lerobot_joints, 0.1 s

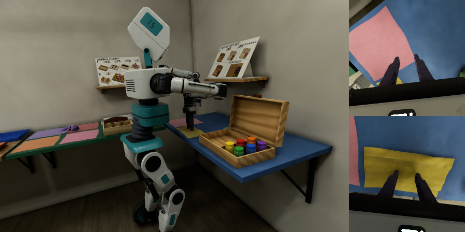R joints 77 21 -96 115 -105 86 -74, 332 -38 827, 0 0 -100, -19 -98 0, 49. L joints 107 23 -116 75 -69 77 -76, 551 149 939, 0 0 -100, 85 -52 0, 43. Torso joints 357. Base. Camera -401 -1083 1234, 49 84 -23, 85 -51 -8
{"right_j1.pos": 77.0, "right_j2.pos": 21.4, "right_j3.pos": -95.6, "right_j4.pos": 115.0, "right_j5.pos": -105.3, "right_j6.pos": 86.1, "right_j7.pos": -74.1, "right_grip.pos": 39, "left_j1.pos": 107.4, "left_j2.pos": 22.9, "left_j3.pos": -116.2, "left_j4.pos": 74.5, "left_j5.pos": -68.7, "left_j6.pos": 76.7, "left_j7.pos": -76.0, "left_grip.pos": 34, "t1.pos": 356.9, "forward.pos": 0.0, "left.pos": 0.0, "turn_left.pos": 0.0}

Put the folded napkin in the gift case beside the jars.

{"right_j1.pos": 76.8, "right_j2.pos": 21.4, "right_j3.pos": -95.8, "right_j4.pos": 114.9, "right_j5.pos": -105.6, "right_j6.pos": 86.0, "right_j7.pos": -74.2, "right_grip.pos": 39, "left_j1.pos": 107.4, "left_j2.pos": 22.9, "left_j3.pos": -116.2, "left_j4.pos": 74.5, "left_j5.pos": -68.7, "left_j6.pos": 76.7, "left_j7.pos": -76.0, "left_grip.pos": 34, "t1.pos": 356.9, "forward.pos": -0.1, "left.pos": 0.0, "turn_left.pos": 0.0}
